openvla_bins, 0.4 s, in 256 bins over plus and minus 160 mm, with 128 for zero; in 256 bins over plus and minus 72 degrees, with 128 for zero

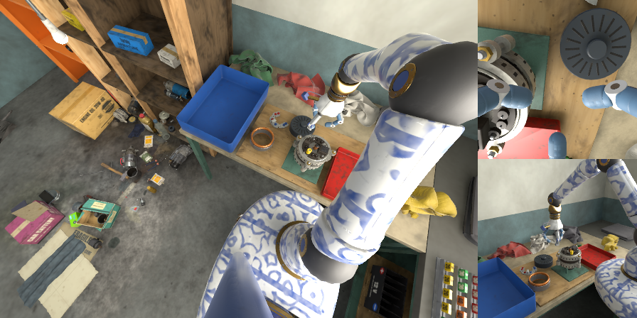R 314 -144 727, 0 40 91, 78 -58 25, 51, tips 0 -33 134, 29 17 135, -29 17 135. Base. Camera 771, 0 -40 -92

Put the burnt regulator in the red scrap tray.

135 183 95 128 115 99 91 128 128 128 128 128 128 128 128 128 128 128 128
